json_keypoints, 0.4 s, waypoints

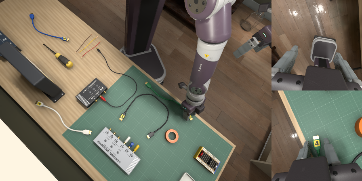R 590 -55 18, 41 10 -90, 26 -97 1, 36. L 433 185 226, 0 0 -100, 0 -100 0, 94. Base. Camera 577 -395 659, -27 20 -94, 33 94 10
{"right": {"points": [540.4, -68.0, 126.7, 583.0, -28.3, 18.1, 597.4, -82.7, 18.4]}, "left": {"points": [433.1, 185.1, 345.6, 432.9, 128.0, 225.6, 432.9, 242.0, 225.5]}, "base": [0.0, 0.0, 0.000]}

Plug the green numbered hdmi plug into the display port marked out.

{"right": {"points": [540.3, -68.7, 125.0, 584.6, -34.2, 16.5, 596.1, -78.0, 16.8]}, "left": {"points": [432.5, 184.7, 345.8, 432.4, 127.7, 225.9, 432.4, 241.7, 225.8]}, "base": [0.5, 0.3, 0.000]}
